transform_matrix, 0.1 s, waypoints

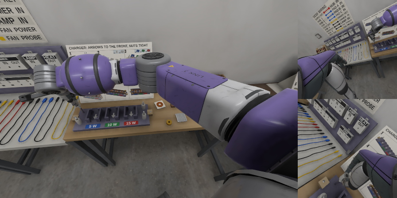R 610 71 105, 0 0 -100, 100 -6 0, 5, tips 15 32 124, 16 61 125, 7 44 63, -10 42 56. L 240 360 377, 0 0 -100, -100 0 0, 96, tips 15 12 123, 21 -106 124, 4 -106 125, -13 -107 122. Base. Head -32 49. Camera 149 -41 502, 56 -35 -75, -53 -85 0
right matrix: 0.060 0.998 -0.001 0.610 0.998 -0.060 0.001 0.071 0.001 -0.001 -1.000 0.105; gripper: 0.005; thumb: 0.015 0.032 0.124; index: 0.016 0.061 0.125; middle: 0.007 0.044 0.063; ring: -0.010 0.042 0.056
left matrix: 0.000 -1.000 0.001 0.240 -1.000 0.000 0.000 0.360 0.000 -0.001 -1.000 0.377; gripper: 0.096; thumb: 0.015 0.012 0.123; index: 0.021 -0.106 0.124; middle: 0.004 -0.106 0.125; ring: -0.013 -0.107 0.122
base: 0.000 0.000 0.000
head: -0.554 0.850

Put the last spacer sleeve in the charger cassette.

right matrix: 0.067 0.998 0.005 0.610 0.998 -0.067 -0.003 0.071 -0.002 0.005 -1.000 0.101; gripper: 0.000; thumb: 0.016 0.043 0.121; index: 0.017 0.051 0.122; middle: 0.007 0.045 0.063
left matrix: 0.000 -1.000 0.000 0.240 -1.000 0.000 0.000 0.360 0.000 0.000 -1.000 0.377
head: -0.552 0.848
